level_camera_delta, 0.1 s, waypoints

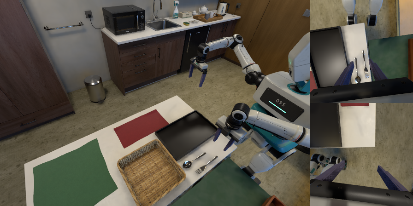R 339 676 982, 0 100 0, -41 0 91, 128. L 382 715 441, 1 100 1, 56 0 -83, 59. Base. Camera 1651, 2 69 73, 100 -3 0

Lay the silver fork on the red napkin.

R500500501500500500500 L480536473499499500493 B500500500
